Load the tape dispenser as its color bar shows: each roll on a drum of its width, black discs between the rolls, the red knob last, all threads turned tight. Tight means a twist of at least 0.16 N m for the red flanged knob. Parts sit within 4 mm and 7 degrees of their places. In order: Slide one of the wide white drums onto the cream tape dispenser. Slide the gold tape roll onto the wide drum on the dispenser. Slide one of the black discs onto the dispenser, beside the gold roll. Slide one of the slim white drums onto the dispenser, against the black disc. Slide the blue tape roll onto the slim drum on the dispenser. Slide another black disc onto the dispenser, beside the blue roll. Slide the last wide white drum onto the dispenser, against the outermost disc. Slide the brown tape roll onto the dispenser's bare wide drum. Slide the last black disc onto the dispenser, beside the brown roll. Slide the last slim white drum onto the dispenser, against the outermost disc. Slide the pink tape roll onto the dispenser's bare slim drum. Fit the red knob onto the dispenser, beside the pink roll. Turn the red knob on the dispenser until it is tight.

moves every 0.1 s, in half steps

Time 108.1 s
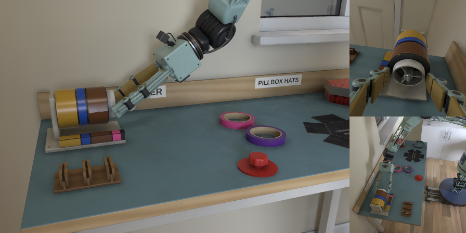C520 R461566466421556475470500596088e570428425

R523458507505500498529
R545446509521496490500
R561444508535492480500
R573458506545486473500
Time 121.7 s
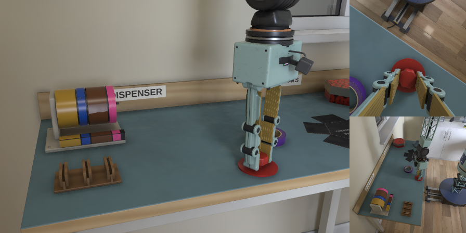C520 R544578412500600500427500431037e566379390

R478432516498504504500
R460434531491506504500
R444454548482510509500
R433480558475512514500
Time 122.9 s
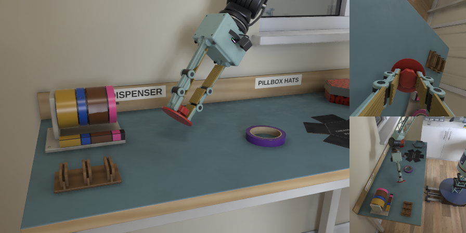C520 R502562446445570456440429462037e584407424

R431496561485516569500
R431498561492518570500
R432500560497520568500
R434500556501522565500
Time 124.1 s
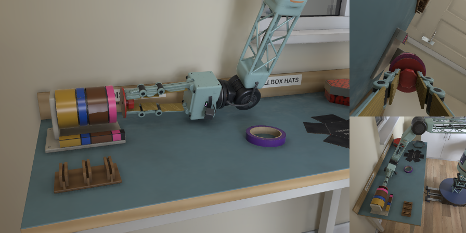C520 R471567469404500470511407464037e581467439

hold
hold
R492500498
R482500495
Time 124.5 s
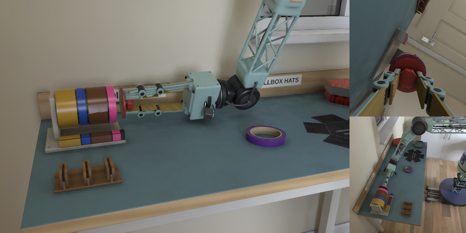C520 R470567469405500470511407464037e581467439

R480500495
R487500495
R491500495
R490500497
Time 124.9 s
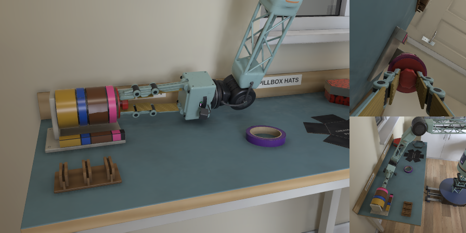C520 R467567468405500470511407464037e579467438

hold
R494502499495502497500
R496502500467502490500
R496502500438500480500
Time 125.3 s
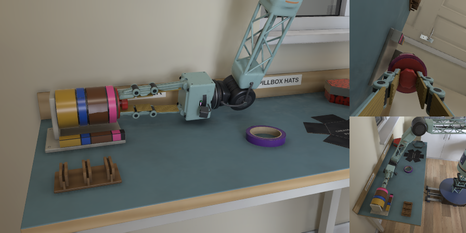C520 R467567468405500470506402481037e579468438

R494502499425500475500
R494502499423500475500
R494502499423500475500
R494502499423500475500
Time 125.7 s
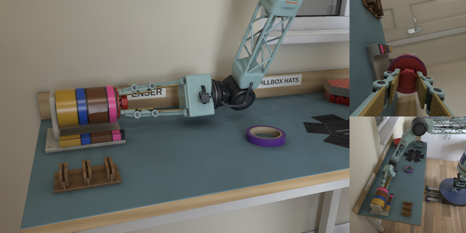C520 R467567468405500470488408538037e579468438

R494502499423500475500
R494502499423500475500
R494502499423500475500
R494502499423500475500
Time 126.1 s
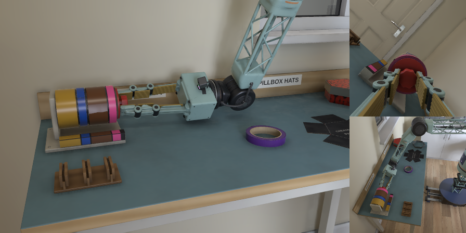C520 R467567468405500470474448582037e578468438

R494502499421500474500
R494502499421500474500
R494502499423500475500
R494502499423500475500
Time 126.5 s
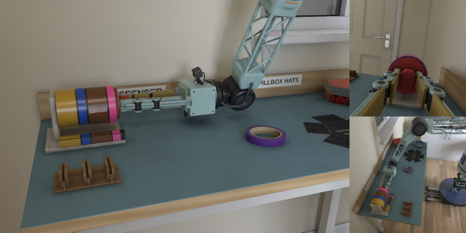C520 R467567468405500470470508595037e578468438

R494502499423500475500
R494502499423500475500
R494502499423500475500
R494502499423500475500
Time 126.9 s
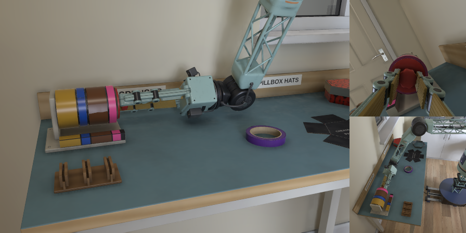C520 R467567468405500470477564573037e578468438

R494502499421500474500
R494502499423500475500
R494502499423500475500
R494502499423500475500
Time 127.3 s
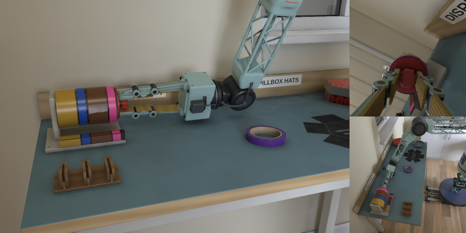C520 R467567468405500470493597524037e578467438

R494502499423500475500
R494502499421500474500
R494502499427500476500
R494502499456500485500
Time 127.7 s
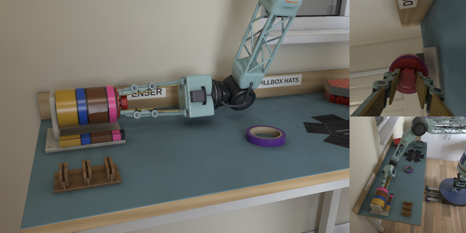C520 R467567468405500470509595470037e578467438

R494502499485500495500
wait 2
R499502502
R504502502
R505502503
hold
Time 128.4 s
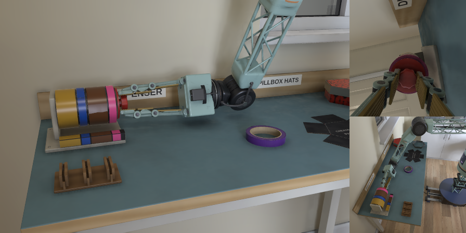C520 R467567468405500470510594467037e578467438

hold
R500500500
hold
hold
hold
R500500500
hold
hold
hold
R500500500500500500513
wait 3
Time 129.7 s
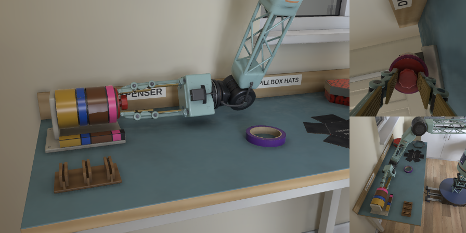C520 R467567468405500470510594467050e578467438

hold
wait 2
R499502502
R499502502508500502500
R499502502537500512500
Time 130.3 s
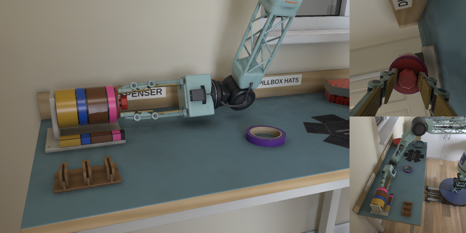C520 R466567468405500470510595470050e578467438

R500500500563500521500
R500500500575500525500
R500500500577500525500
R500500500575500525500
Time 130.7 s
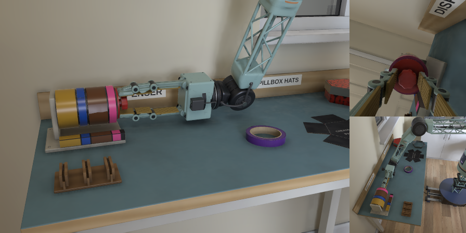C520 R466567468405500470493597523050e578468438

R500500500575500525500
R500500500578500524500
R500500500578500524500
R501500498575500525500
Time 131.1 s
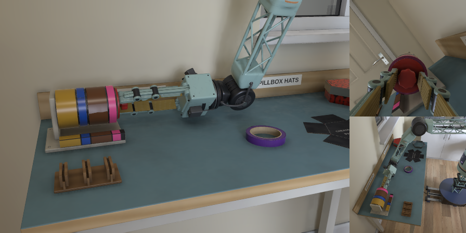C520 R466567468405500470478565572050e578467438

R500500500575500525500
R500500500575500525500
R500500500577500525500
R500500500577500525500
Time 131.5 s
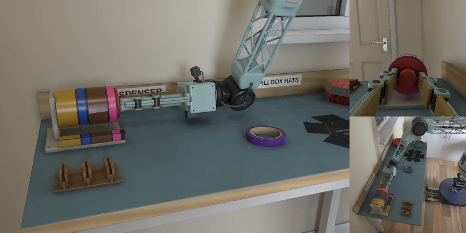C520 R466567468404500470471509595050e578468438

R500500500576500523500
R500500500576500523500
R500500500575498525500
R500500500577498525500
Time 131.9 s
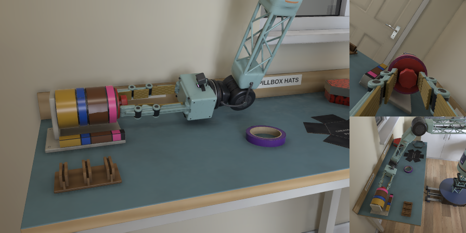C520 R466567468404500470473457586050e578468438

R500500500577500525500
R500500500575500525500
R500502500575500525500
R500500500575500525500
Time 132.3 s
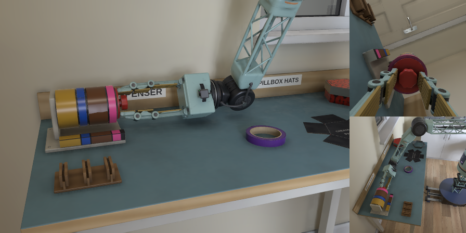C520 R466567468405500470488409539050e578468438

R500500500576500523500
R500500500578500524500
R500500500577500525500
R500500500567500523500
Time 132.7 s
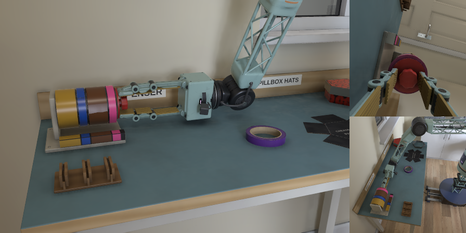C520 R466567468405500470506402481050e578468438

R500500500540500514500
hold
hold
R501500498498500499484
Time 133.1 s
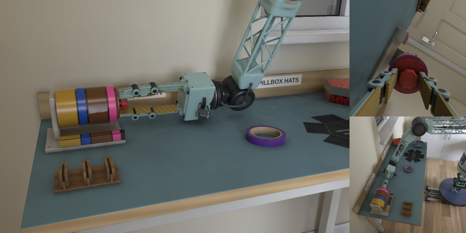C520 R466567468405500470512407464050e578468438

hold
hold
R499500502
hold
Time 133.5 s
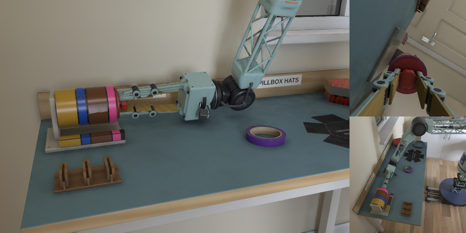C520 R467567468405500470511407464038e578468438

hold
R499502502493500496500
R499502502463502488500
R499502502437502479500
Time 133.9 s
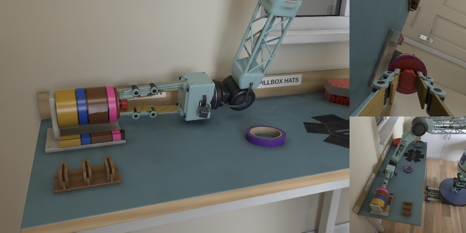C520 R467567468405500470506402482038e578468438

R499502502425500475500
R499502502423498475500
R499502502423500475500
R499502502423502475500
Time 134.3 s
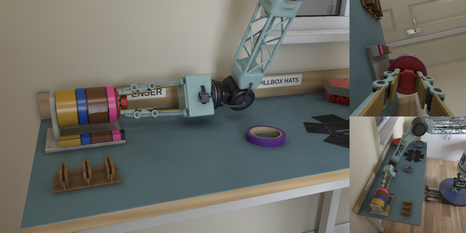C520 R466567468405499470488409540038e578468438

R499502502422502472500
R499502502423500475500
R499502502423500475500
R499502502423500475500
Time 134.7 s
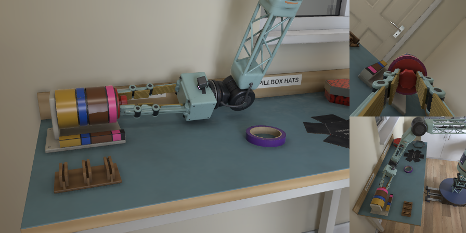C520 R466567468405499470474450583038e578468438

R499502502422500472500
R499504502421500474500
R499504502423500475500
R500504500423500475500
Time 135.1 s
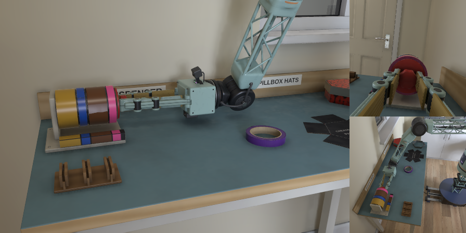C520 R466567468405499470470510595038e578468438

R500504500424500473500
R500504500423500475500
R500504500423500475500
R500504500421500474500
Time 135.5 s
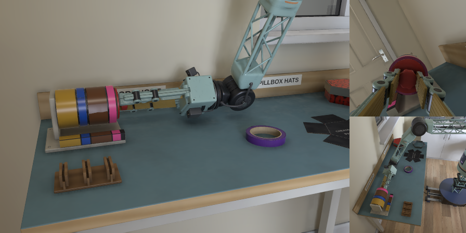C520 R466567468405500470477566572038e578468438

R500502500421500474500
R500502500423500475500
R500502500423500475500
R500502500423500475500
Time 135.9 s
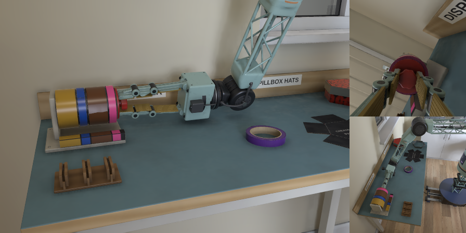C520 R466567468405500470493597522038e578468438

R500502500423500475500
R500502500423500475500
R500502500431500476500
R500502500460500486500
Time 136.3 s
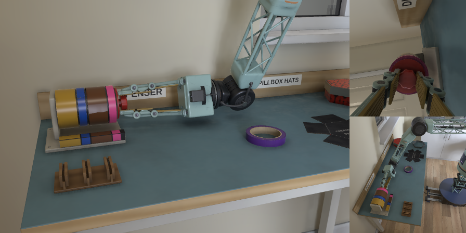C520 R466567468405500470510595469038e578467438

hold
hold
R500502500500500500513
hold
hold
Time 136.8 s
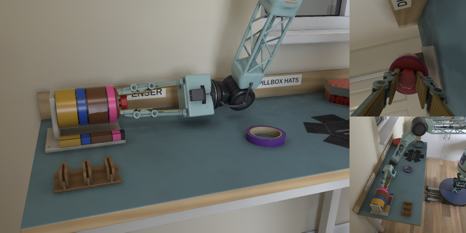C520 R466567468405500470510594467042e578468438

hold
hold
R500498500521500506500
R500500500553500515500
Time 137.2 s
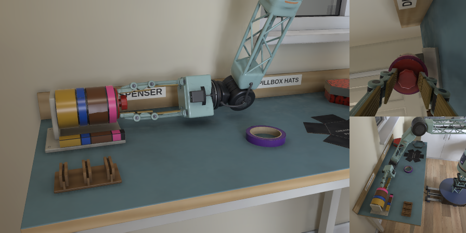C520 R466567468404500470507597479051e578468438

R500500500571500523500
R500500500577500525500
R500500500577500525500
R500500500577500525500
